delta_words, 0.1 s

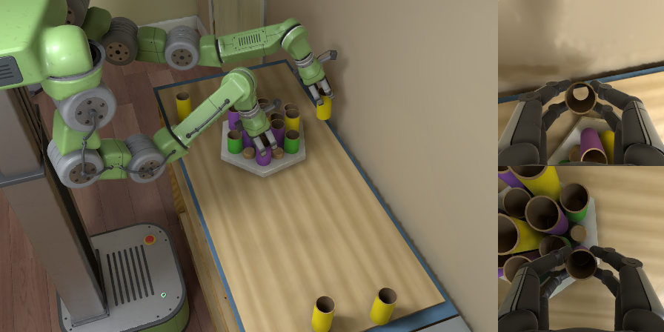R 41 1062 1062, 27 96 11, 43 -2 -90, 25, tips 19 -20 146, 18 21 146, -18 22 145, -18 -22 146. L 234 1028 1250, 46 88 6, 12 0 -99, 26, tips 19 20 146, 18 -22 146, -18 -23 146, -18 23 146. Base. Camera 1165, 0 74 68, 100 0 0

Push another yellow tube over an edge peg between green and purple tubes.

R down 1 tipaway 0 close 14t500500499i500499500m500499499r500501500 L up 1 close 14t499491497i500514496m500515496r500485496 B500500500
